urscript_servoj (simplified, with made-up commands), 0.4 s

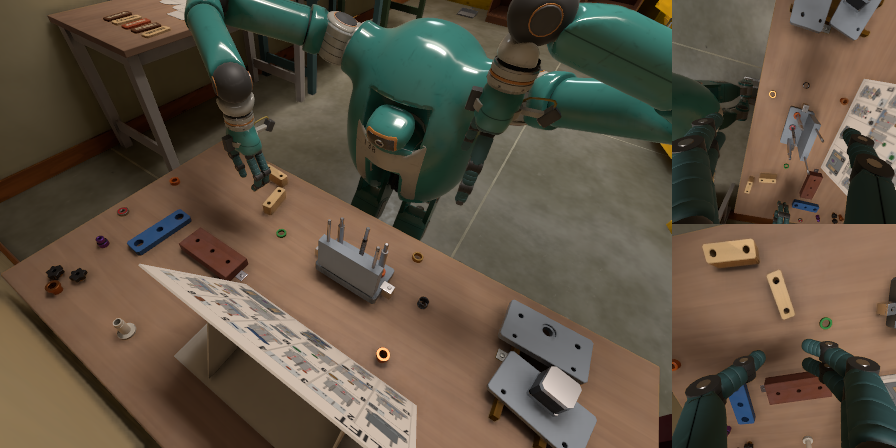R joints 106 74 -91 115 -77 77 158, 422 -220 143, 0 0 -100, 12 99 0, 40, tips 0 -29 146, 12 27 147, -12 28 147. L joints 113 83 -61 122 -55 104 83, 319 224 333, 1 -1 -100, 98 22 0, 126, tips 0 75 145, 12 -74 147, -12 -74 147. Torso joints 472. Base. Camera 821 271 682, -56 -34 -75, -57 82 6
right: servoj([1.8541, 1.2880, -1.5960, 2.0035, -1.3504, 1.3410, 2.7507])
right: rq_move(175)
right: set_thumb([0.000, -0.029, 0.146])
right: set_index([0.012, 0.027, 0.147])
right: set_middle([-0.012, 0.028, 0.147])
left: servoj([1.9716, 1.4570, -1.0620, 2.1292, -0.9585, 1.8157, 1.4497])
left: rq_move(0)
left: set_thumb([0.000, 0.075, 0.145])
left: set_index([0.012, -0.074, 0.147])
left: set_middle([-0.012, -0.074, 0.147])
set_torso([0.472])
set_base([0.000, 0.000, 0.0000])

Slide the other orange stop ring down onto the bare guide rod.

right: servoj([1.7720, 1.4515, -1.6659, 1.9104, -1.3752, 1.2793, 2.7084])
left: servoj([1.9727, 1.4564, -1.0620, 2.1293, -0.9583, 1.8166, 1.4507])
set_base([0.000, 0.000, -0.0001])
